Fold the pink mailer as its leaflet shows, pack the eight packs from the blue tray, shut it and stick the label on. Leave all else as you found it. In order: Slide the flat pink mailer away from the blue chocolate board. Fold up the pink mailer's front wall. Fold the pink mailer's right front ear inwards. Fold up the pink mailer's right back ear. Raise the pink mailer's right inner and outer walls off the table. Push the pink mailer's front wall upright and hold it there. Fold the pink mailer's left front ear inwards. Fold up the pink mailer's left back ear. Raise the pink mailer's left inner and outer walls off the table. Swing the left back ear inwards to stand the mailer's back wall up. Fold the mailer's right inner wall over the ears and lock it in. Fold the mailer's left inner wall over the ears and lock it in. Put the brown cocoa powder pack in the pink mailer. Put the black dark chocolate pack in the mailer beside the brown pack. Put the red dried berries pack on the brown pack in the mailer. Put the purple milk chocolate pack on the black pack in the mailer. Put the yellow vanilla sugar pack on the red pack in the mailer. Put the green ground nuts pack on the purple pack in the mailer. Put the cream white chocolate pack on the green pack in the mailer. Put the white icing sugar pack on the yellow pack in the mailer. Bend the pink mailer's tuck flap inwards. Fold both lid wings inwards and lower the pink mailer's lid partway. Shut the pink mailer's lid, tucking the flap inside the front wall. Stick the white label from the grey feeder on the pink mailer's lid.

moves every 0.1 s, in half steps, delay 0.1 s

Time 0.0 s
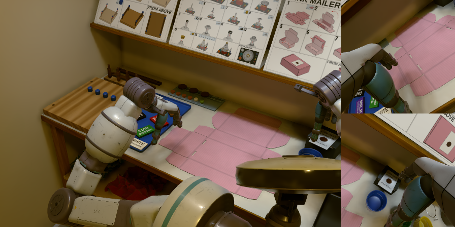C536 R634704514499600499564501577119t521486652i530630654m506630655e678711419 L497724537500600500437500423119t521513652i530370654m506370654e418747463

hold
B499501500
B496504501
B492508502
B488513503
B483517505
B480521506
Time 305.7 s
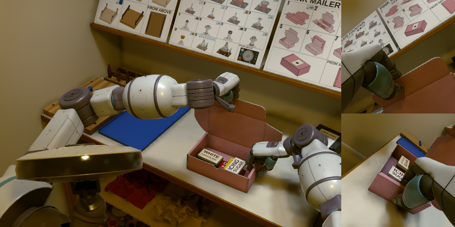C536 R580747504487599509416484553000t522552653i525575654m509556578e603707379 L556687535529584546456555429000t521455653i529436655m505436655e423688525

L489516486531500482500e479528502
L491518486530500482500e480530503
L492520489531500480500e483534503
L494522490532500481500e487536500
L495526493532498481500e489538499
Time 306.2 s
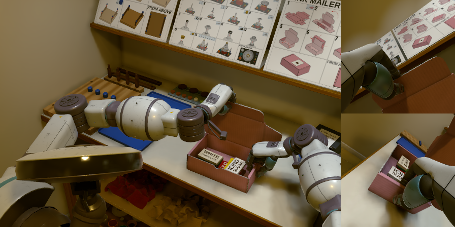C536 R580747504487599509417484553000t522552653i525576654m509556579e603707379 L554688531542563566467578446000t522455653i530435655m506435655e416696526

L497530496532498481500e492540498
L498534499532500481500e493544496
L499536502532500481500e493544496
L502538505532500481500e498540495
L504538509532498481500t501489496m500508496e503538495
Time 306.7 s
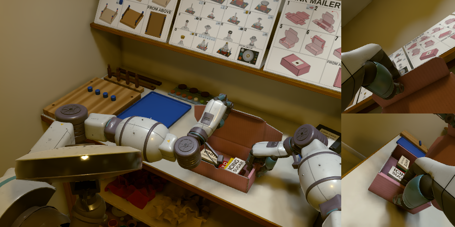C536 R580747504487599509417484553000t522552653i525575654m509556578e603707379 L552692529551529581485596475000t522454653i530435655m506435655e414705525

Rt505523491 L507538513532498481500e508538493
L507534513526500484500e507530495
L506522510
hold
L504506506500498500500
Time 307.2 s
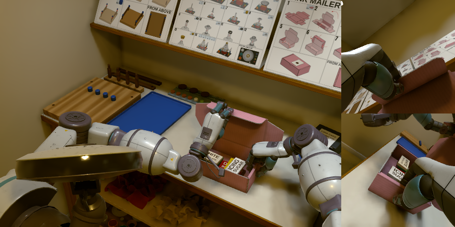C536 R580747504487599509416484553000t522552653i525575654m509556578e603707379 L553697530553505584497600495000t521454653i529436655m506436654e415713524

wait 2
R500512500t503513496i501488496 L504506506t501493498i500505498m500504498
R500510500t500501500i500499500 L502504505t500499500i500501500m500501500
R500506500t500499500i500501500 L501502503t500501500i500499500m500499500
R500504500 L498500499
R500500500t500499500 L489496483t500501499i500500499m500500499
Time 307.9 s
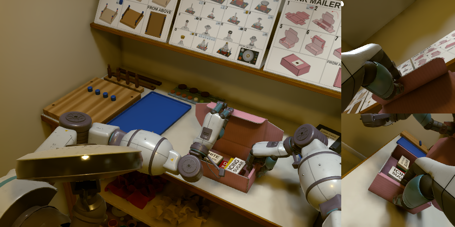C536 R580747504487599509416484553000t521550654i524577654m509556579e603707379 L553696529553505585498600496001t521455653i530434655m505434655e415713524

R500496500i500501500 L477494466t500502500i500500499m500500499e490498502
R500478500t501496500i500504500 L470494462497500501500t500505500i500496499m500496499e485494503
R499456497t501488499i499510500m500499506 L470492467495502504500t500508500i500490499m500487500e480494503
R499440493t500482499i498513500m500498509 L467492476491504509500t500510501i500487499m501485500e469492504
R498434490m499498509 L465492489486506511500t500511501i500481499m501485500e459484506
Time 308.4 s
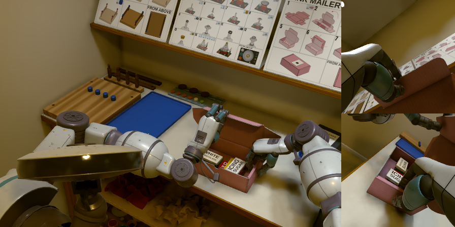C536 R580743504487599508416484553003t522545653i524582654m509555581e604705379 L547695521554507584496600494012t521460653i530429654m505428654e412712524

R503434490499506502500i498503500m499500507 L464496504480508517500t500509500i500484499m500492500e442472508
R507442490497514505500i499499500m500501505 L463498515476510521500t500504500i500494501m500497500e431466507
R514454494495522511500i500498501m500501503 L460496520473512522500i500502501e424464504
R519468498493530514500i500497501 L461498523473512522500t500498500i500505501e420460502
R521476502493534514500i500497500 L461498523472512524500e422456498
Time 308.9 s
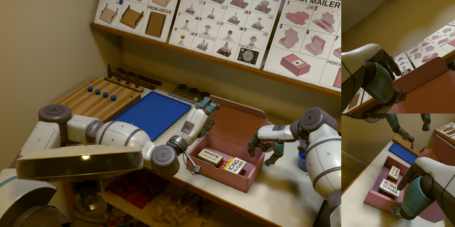C536 R581727502484598507423483561021t521531653i522591655m509554592e605698376 L537695522557531576479595476038t521471653i530412654m506414654e396705526

R523478503494534515500i500497500 L463498524470512523500e424454495
R522478500494536515500i500497500 L463498524471512521500e428452492
R522476500493536514500 L463498524471512521500
R522478500493536514500i500498500 L466498527469512520500
R524476501494536515500 L472498533468510515500
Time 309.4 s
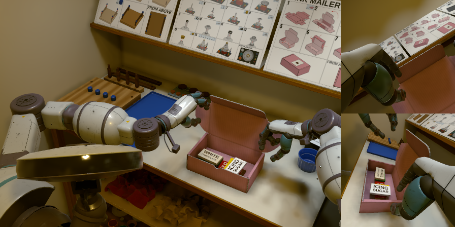C536 R587720502473596507449479583020t521530653i522587655m509554592e606696369 L527696528555560558457580457034t521469653i530415654m506414654e377693524

R524478501494536515500e505484469 L478498538465506511500
R521476502494536515500e504480471 L482498540464504509500
R522476500493536514500e503482472 L484498544462502503500
R522478500493536514500e503484477 L487500547462500500500
R522478500494536515500e503486472 L489500548462500500500
